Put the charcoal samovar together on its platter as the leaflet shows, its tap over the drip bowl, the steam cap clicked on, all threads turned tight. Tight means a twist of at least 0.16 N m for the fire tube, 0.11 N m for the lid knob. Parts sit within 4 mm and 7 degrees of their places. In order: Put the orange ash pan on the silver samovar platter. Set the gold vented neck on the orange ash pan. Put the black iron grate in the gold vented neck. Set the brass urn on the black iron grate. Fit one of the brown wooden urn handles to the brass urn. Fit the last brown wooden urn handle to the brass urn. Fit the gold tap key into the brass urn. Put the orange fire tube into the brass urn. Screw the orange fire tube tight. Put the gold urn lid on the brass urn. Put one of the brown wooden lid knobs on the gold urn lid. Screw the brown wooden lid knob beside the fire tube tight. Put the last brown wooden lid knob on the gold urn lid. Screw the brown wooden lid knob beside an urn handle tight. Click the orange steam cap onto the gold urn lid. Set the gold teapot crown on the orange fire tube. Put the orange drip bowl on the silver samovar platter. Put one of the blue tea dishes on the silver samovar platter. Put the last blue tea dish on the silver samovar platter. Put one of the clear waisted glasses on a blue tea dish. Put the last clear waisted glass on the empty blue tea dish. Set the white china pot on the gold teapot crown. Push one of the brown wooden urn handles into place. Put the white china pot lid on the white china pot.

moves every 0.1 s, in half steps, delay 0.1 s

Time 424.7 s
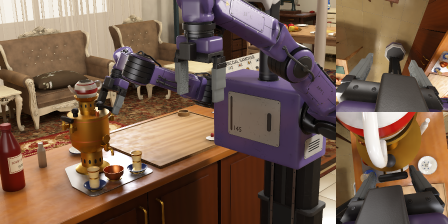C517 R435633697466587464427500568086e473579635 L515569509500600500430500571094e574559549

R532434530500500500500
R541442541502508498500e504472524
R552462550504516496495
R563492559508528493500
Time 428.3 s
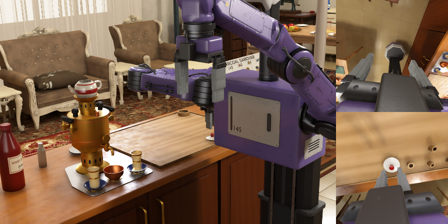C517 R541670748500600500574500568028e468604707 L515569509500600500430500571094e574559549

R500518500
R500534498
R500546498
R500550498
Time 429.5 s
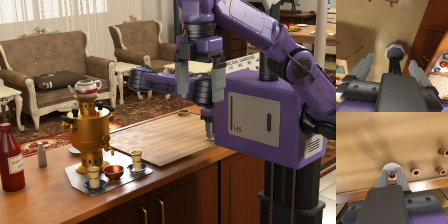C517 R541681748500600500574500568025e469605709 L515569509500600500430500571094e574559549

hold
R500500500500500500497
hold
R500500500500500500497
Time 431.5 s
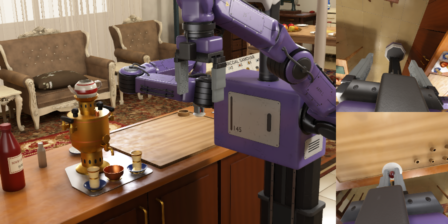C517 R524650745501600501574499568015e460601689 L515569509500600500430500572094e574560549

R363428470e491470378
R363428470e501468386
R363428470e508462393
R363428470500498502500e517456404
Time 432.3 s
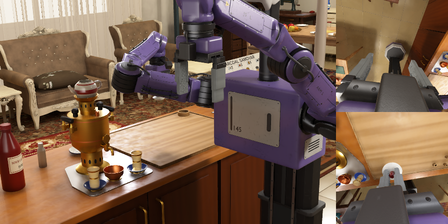C517 R482628736501600500573499569015e461590656 L515569509500600500430500571094e574559549

R363428470e529446466
R363428466500498502500e530442476
R365426462e531442484
R370424454e531444488
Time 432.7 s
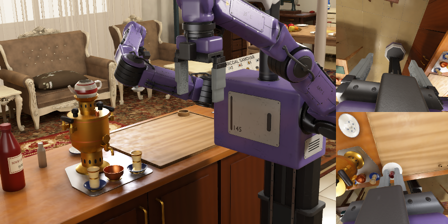C517 R461617731501600500573499569015e465582649 L515569509500600500430500571094e574559549

R375424441e533446489
R386424426498498502500e537448485
R395424410e539450481
R410426397
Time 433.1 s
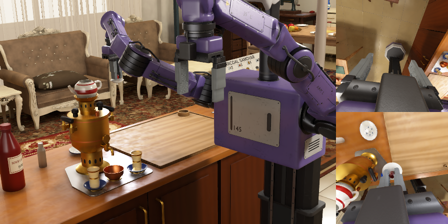C517 R442605723501600500572499569015e470573647 L515569509500600500430500572094e574559549

R421428386
R434430377e548458468
R442432372e546464470
R452438373500498500500
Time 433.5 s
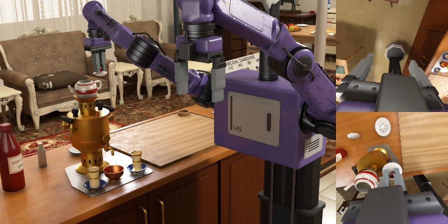C517 R429594706501600500572500570015e477566643 L515569509500600500430500571094e574559549

R457448383
R465470406
R475496432
R485516461
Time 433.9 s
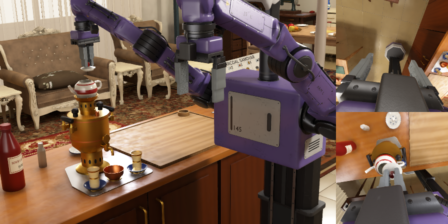C517 R421586688501600500571499570015e483561640 L515569509500600500430500571094e574559549

R492524481
R497520492
hold
hold
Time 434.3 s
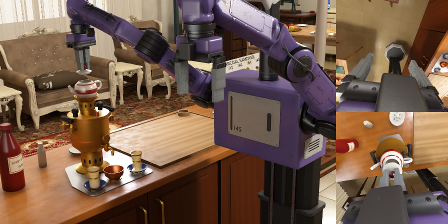C517 R419588683501600500571499570015e484562638 L515569509500600500430500571094e574559549

hold
hold
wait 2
R500504500e496510494
R500508500
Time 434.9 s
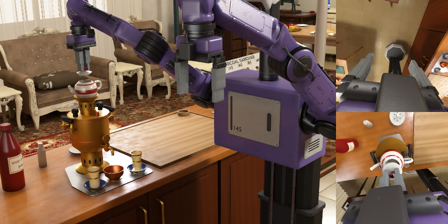C517 R420589683501600500571500570015e484563637 L515569509500600500430500571094e574559549

R500512500
R500514500
R502516502
R502516502
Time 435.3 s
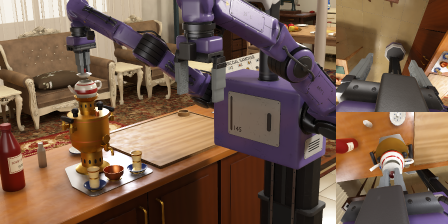C517 R419591683501600500571500570015e483564636 L515569509500600500430500571094e574559549

R502516502
R502514500
R500514500
R500514500
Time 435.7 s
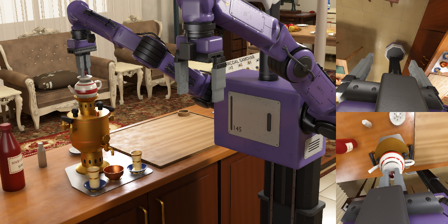C517 R420593683501600500571500570015e482566635 L515569509500600500430500571094e574559549

R500514500
R500514500
R502514500
R502514500
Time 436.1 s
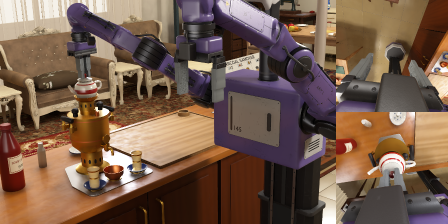C517 R420596683501600500571500570015e482567634 L515569509500600500430500571094e574559549

R502512500
R500510500
hold
R500500500
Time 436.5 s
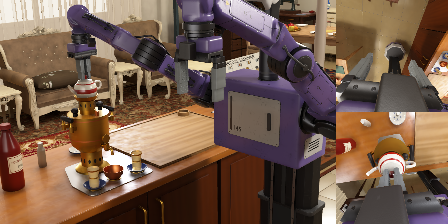C517 R420597683500600500571500570015e482568633 L515569509500600500430500571094e574559549

hold
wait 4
R500500500500500500509
hold
hold
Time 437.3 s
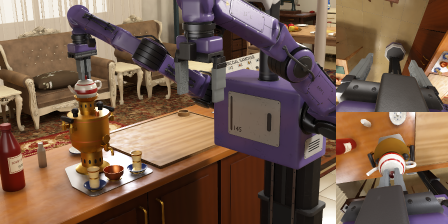C517 R420597683501600500571500570015e482567633 L515569509500600500430500571094e574559549

hold
R500492500
R500474500
R502454500
R504436498
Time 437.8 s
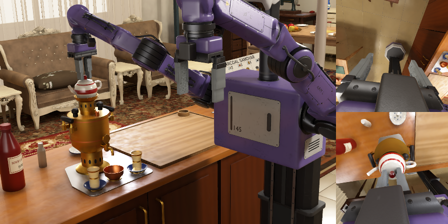C517 R420596683501600500571500570024e482567634 L515569509500600500430500571094e574559549

R506434498
R506452498e528452530
R504474498e536448531
Re545444537
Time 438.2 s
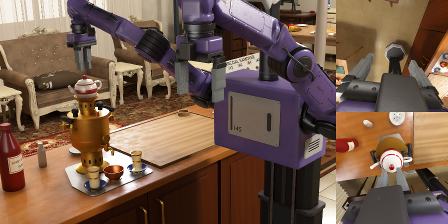C517 R420587682501600500571500570024e485561638 L515569509500600500430500571094e574559549

Re548442544
Re548444554
Re547446563
Re546450571
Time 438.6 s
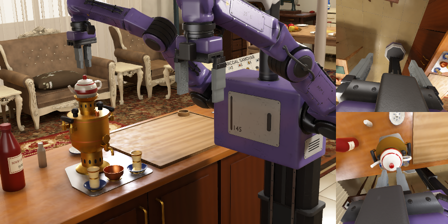C517 R420586682501600500571499570024e492552644 L515569509500600500430500571094e574559549

R500498500500500502540e544456577
R511496487500500502540e544464551
R528496470500500502540e549474512
R554494444500500500534e566480469
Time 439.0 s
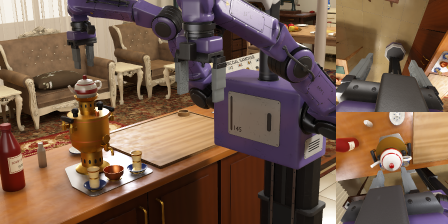C517 R421586682500600500571500570060e499545655 L515569509500600500430500572094e574559549

R576498420
R589498405500500500500
R595502402
R586502415
